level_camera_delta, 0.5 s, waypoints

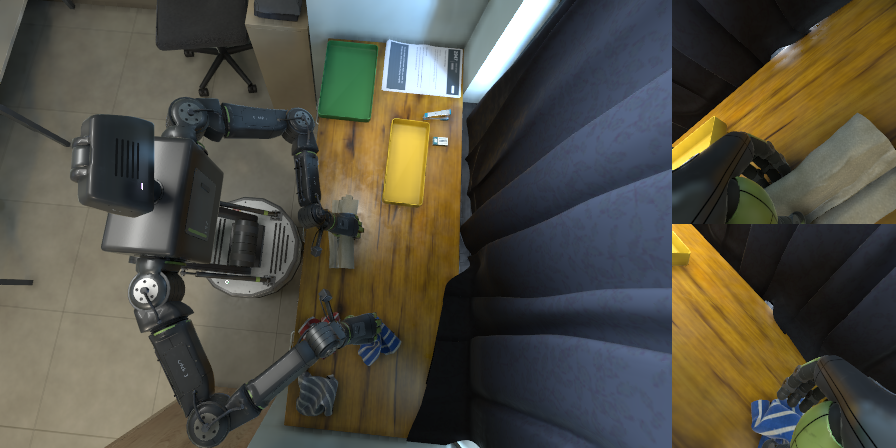R 67 1025 -83, 0 100 0, 99 0 14, 44, tips 15 18 124, 21 76 125, 4 76 125, -13 77 121, -28 79 110. L 33 1151 195, 2 100 0, -100 2 6, 40, tips 15 -21 124, 21 -76 125, 4 -77 126, -12 -71 121, -28 -72 109. Base. Camera 1922, 0 98 20, 100 0 0

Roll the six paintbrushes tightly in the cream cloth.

R500500500500500500501t500501500i500500500m500500500r500500500l500500500 L466502517500500501485t500492499i499505500m500502499r500501500l500500500 B500500500
